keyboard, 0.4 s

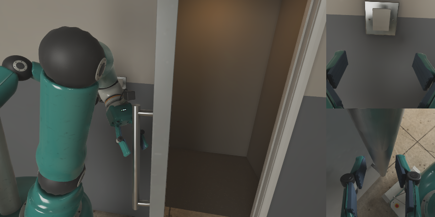R -66 258 435, 48 70 -54, -75 0 -66, 46. L -305 227 1040, 14 -1 99, 99 0 -14, 96. Camera 1400, 2 30 95, 100 -5 0

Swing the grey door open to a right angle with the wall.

R> a31 r3 w36 i9 j8 z21
